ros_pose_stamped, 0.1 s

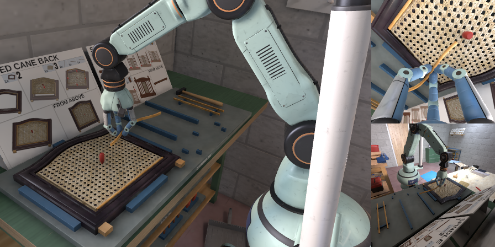R 480 76 109, -5 -9 -99, 94 33 -8, 5, tips 0 -12 147, 8 6 146, -8 5 145. Base. Camera -36 680 586, 38 -79 -48, -87 -48 10
pose: {position: {x: 0.4801, y: 0.0760, z: 0.1092}, orientation: {x: 0.577, y: 0.815, z: -0.050, w: 0.005}}
gripper: {position: 0.0046}
thumb: {thumb_x: 0.0000, thumb_y: -0.0116, thumb_z: 0.1469}
index: {index_x: 0.0079, index_y: 0.0055, index_z: 0.1457}
middle: {middle_x: -0.0081, middle_y: 0.0054, middle_z: 0.1452}
base: {forward: 0.0000, left: 0.0000, turn_left: 0.000}

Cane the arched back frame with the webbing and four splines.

pose: {position: {x: 0.5132, y: 0.1172, z: 0.1082}, orientation: {x: 0.584, y: 0.811, z: -0.047, w: -0.003}}
gripper: {position: 0.0000}
thumb: {thumb_x: 0.0000, thumb_y: -0.0016, thumb_z: 0.1419}
index: {index_x: 0.0054, index_y: -0.0011, index_z: 0.1424}
middle: {middle_x: -0.0069, middle_y: -0.0014, middle_z: 0.1431}
